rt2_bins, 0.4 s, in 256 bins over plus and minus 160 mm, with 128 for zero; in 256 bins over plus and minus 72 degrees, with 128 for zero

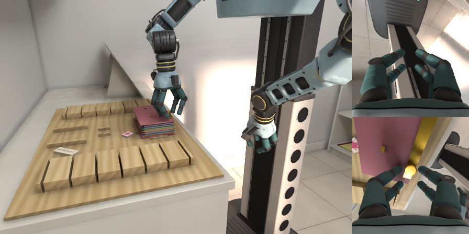R 337 -56 879, -3 7 -100, -99 -15 2, 31, tips 19 -23 131, 19 24 131, -19 24 131, -19 -24 131. L 74 86 760, -31 -35 -88, 22 -93 29, 19, tips 19 18 131, 19 -18 131, -19 -18 131, -19 18 131. Base. Camera 666 633 1140, -43 -84 -34, -89 46 -2

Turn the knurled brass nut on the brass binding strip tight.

0 128 128 128 128 128 128 210 128 132 128 128 124 128 128 125 128 128 132 128 128 128 128 128 128 128 210 128 128 128 128 128 128 128 128 128 128 128 128 128 128 128
